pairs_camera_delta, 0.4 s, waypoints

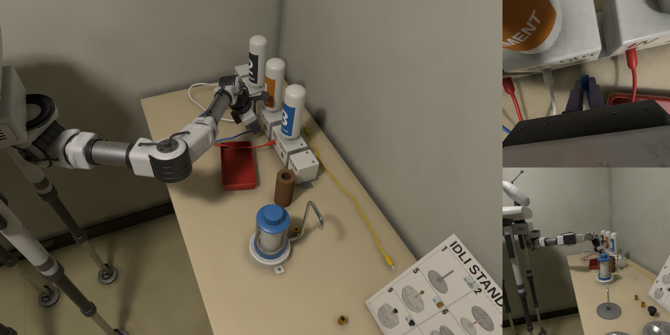R 10 -138 1317, 33 50 80, 37 71 -60, 13. Base. Camera 968, 2 -64 -77

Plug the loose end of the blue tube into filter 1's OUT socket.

position x=+4 y=-1 z=+0 rotation rx=+0.5 ry=+0.4 rz=-0.3 grip=-13 | base forward=+0 left=+0 turn_left=+0.0
